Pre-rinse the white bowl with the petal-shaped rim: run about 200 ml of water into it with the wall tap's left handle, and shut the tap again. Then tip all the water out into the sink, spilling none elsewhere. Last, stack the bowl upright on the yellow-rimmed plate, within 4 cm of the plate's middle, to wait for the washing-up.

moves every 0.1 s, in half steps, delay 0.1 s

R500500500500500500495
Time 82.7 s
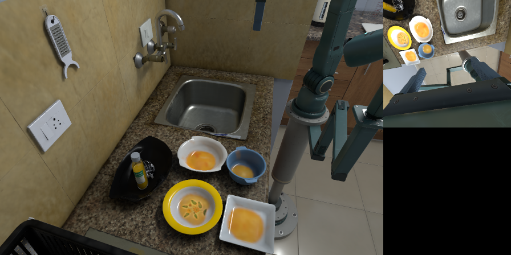C544 R548567429500600500525500597110

R498510500
R492528500499500504484
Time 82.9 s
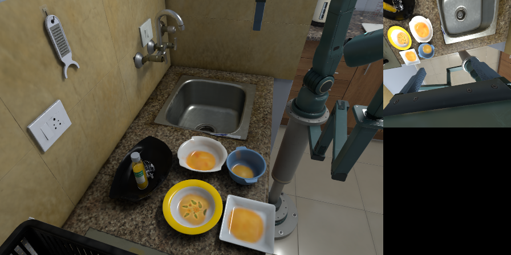C544 R548567429500600500525500597110

R485554499498498509500
R480576500496498511488
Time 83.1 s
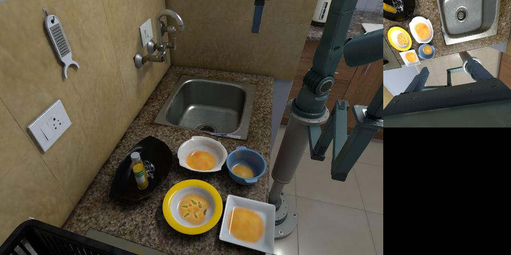C544 R547571429498600499525501597094

R478576500496498511500
R482558502498498509500
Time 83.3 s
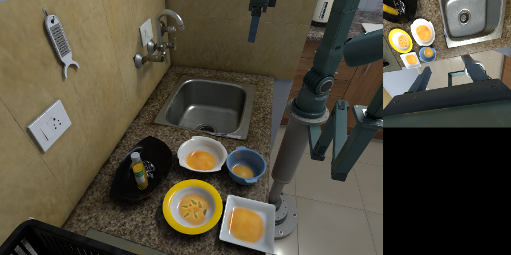C544 R545580429494600498524503597082

R488544500497498507500
R489538498497498505500
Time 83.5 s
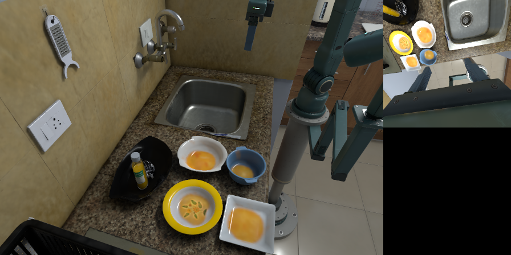C544 R543585429492600497523505597082

R489536498497496505500
R488542500495496507488
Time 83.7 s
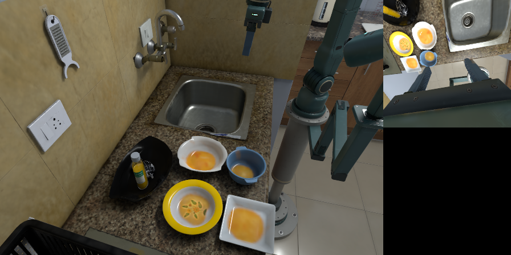C544 R542589428490599496523506597082

R484564499492498510500
R475588497488498511475
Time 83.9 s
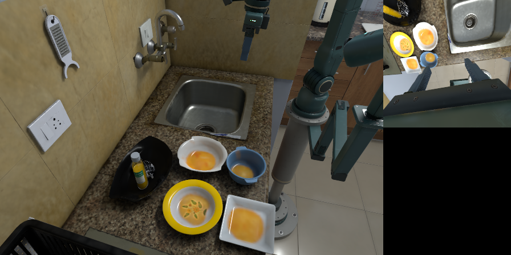C544 R541594428487599494521508597082

R471602496484496511500
R471606496482498512463
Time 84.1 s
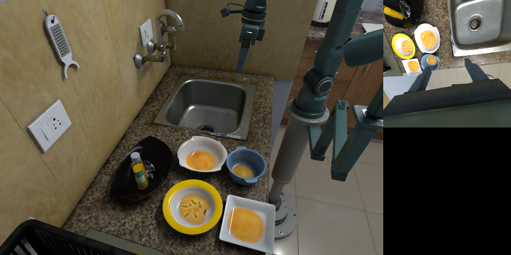C544 R538603428484598490520514597076

R473606495478502511500
R473604495475504507492
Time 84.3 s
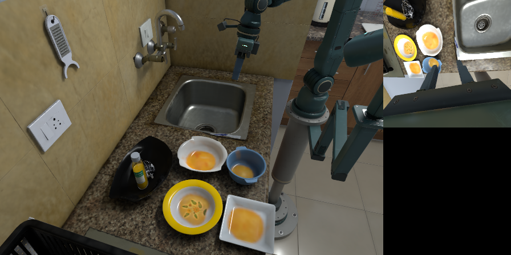C544 R535614427480596483519521596045

R473604495470508504500
R474600493468512502500
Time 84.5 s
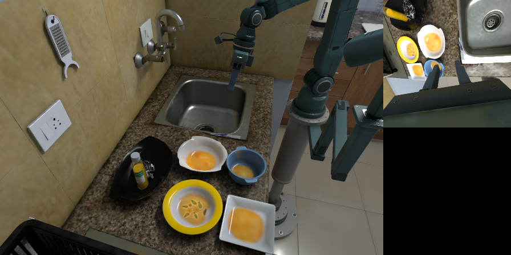C544 R532625427478594474520530593037

R476594493467514500500
R476588495467516500500
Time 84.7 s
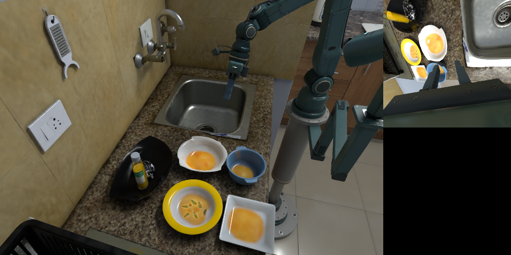C544 R530635426476590465524541588037

R477580496467518498500
R478576492469518496500
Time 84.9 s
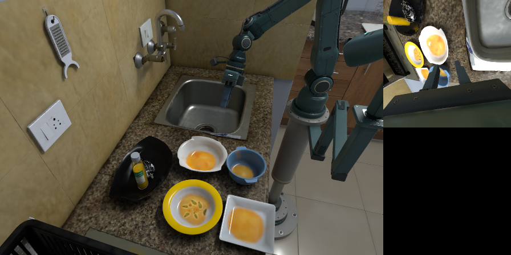C544 R527644426474586456529551581037

R476574480477516496500
R476576470485510499500
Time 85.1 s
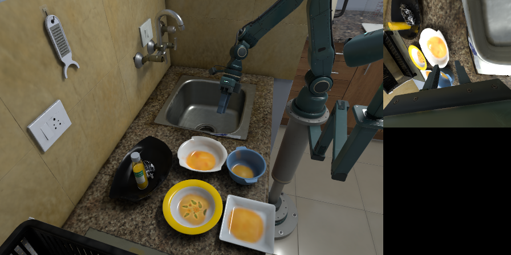C544 R525652425472581449535558573037

R479564465492506500500
R484548471
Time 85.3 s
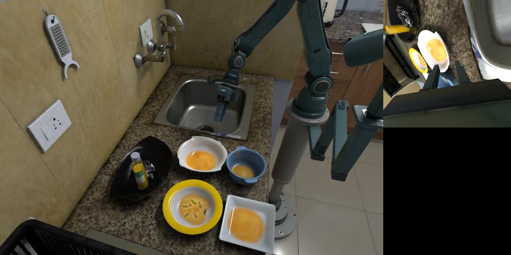C544 R522660421471579446537561570037

R487532478500500500500
R491522485
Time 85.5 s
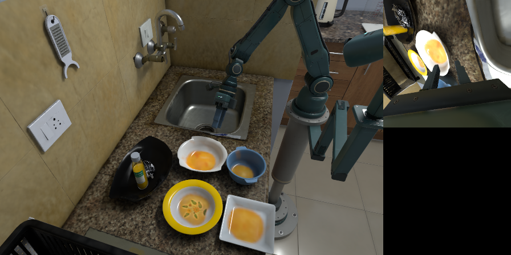C544 R521664418471578445538562569037

R495510493
R500504498
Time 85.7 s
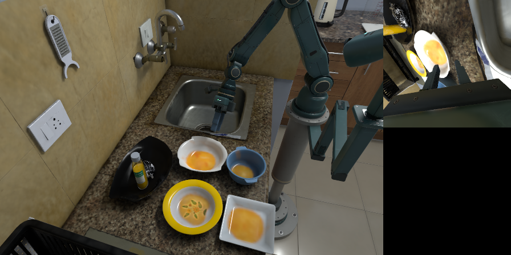C544 R520666417471579446537562569037

hold
hold
R496512491
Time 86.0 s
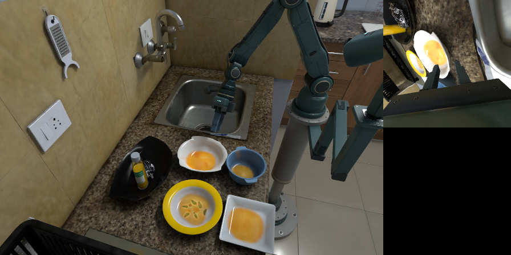C544 R520666417471579446537562569037

R493524483
R489536476
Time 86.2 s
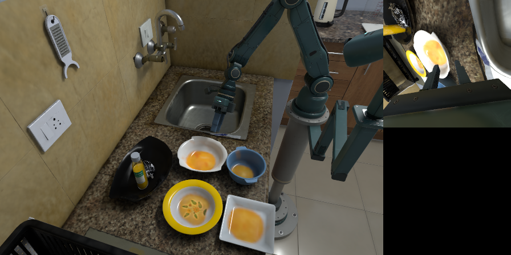C544 R520667416471579446538562569037

R489540474
R489538476
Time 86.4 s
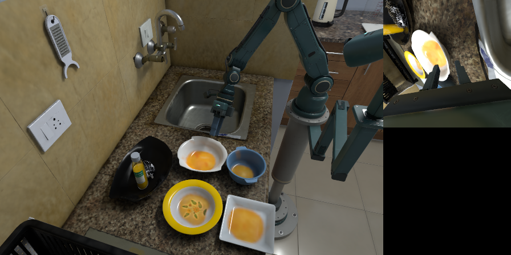C544 R519670414471579446538562569037

R490530480
R494518489
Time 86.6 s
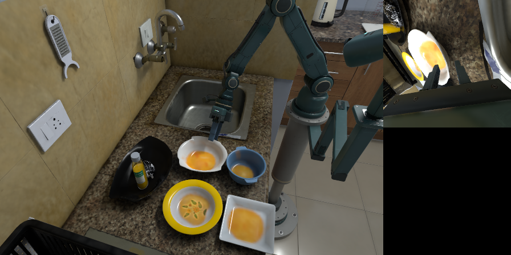C544 R517674411471579446537562569037

hold
hold
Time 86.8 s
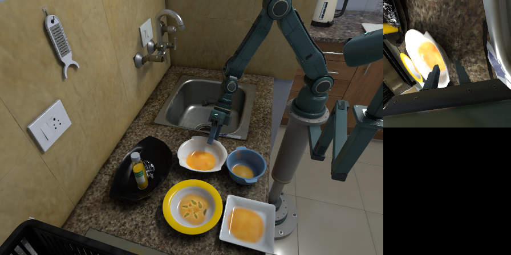C544 R517677410471579446538562569037

R500498500500500500463
hold
hold
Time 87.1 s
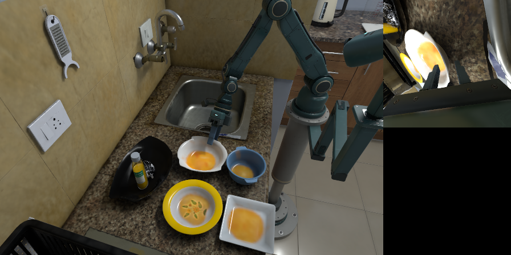C544 R517677410471579446538562569037

hold
hold
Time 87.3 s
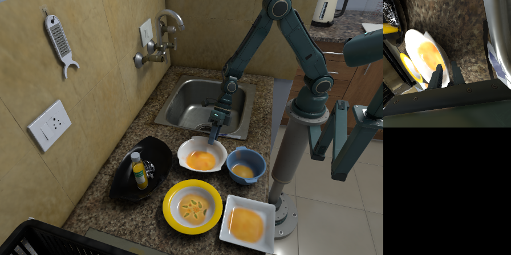C544 R517677410471579446538562569012

hold
hold
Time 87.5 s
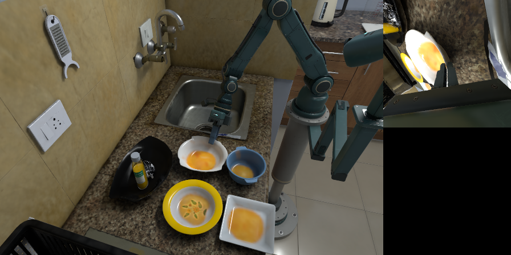C544 R517676410471578445538562569005

hold
R498484502
R493464505
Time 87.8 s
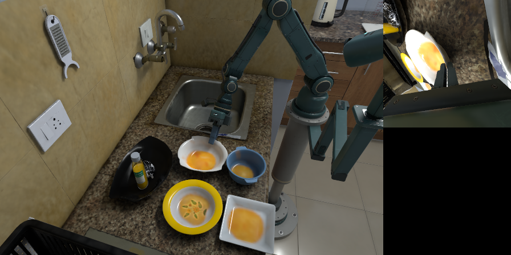C544 R517676410471578445538562569005

R487440517500502502500
R487430537498506502500
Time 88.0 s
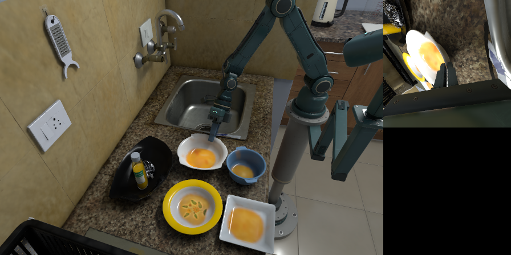C544 R516672411471579446538561569005

R493448569498512500500
R499474596498518500500
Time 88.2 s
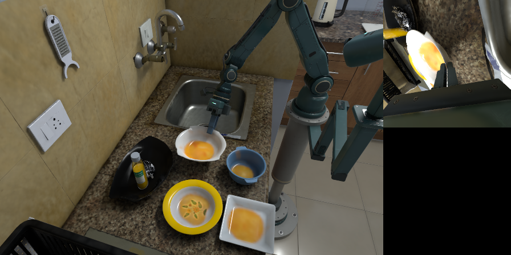C544 R515665415469579447539562568005

R504492613500520500500
R505496617500522500500
